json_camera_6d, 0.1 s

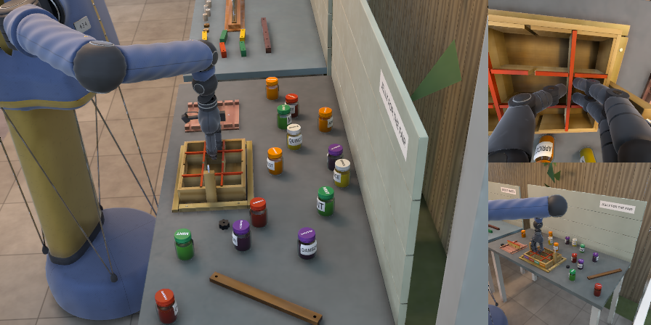R -98 -38 2023, 7 76 65, -1 -65 76, 10, tips 0 -17 176, 15 15 177, -15 16 178. Base. Camera 1185, -6 -82 -58
{"arm": {"position": [-0.098, -0.038, 2.023], "rotation": [-0.997, 0.062, 0.035, -0.013, -0.649, 0.761], "gripper": 0.010, "thumb": [0.000, -0.017, 0.176], "index": [0.015, 0.015, 0.177], "middle": [-0.015, 0.016, 0.178]}, "base": [0.000, 0.000, 0.000]}

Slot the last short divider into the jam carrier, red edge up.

{"arm": {"position": [-0.098, -0.038, 2.023], "rotation": [-0.997, 0.063, 0.036, -0.013, -0.650, 0.760], "gripper": 0.013, "thumb": [0.000, -0.019, 0.176], "index": [0.015, 0.017, 0.178], "middle": [-0.015, 0.017, 0.178]}, "base": [0.000, 0.000, 0.000]}
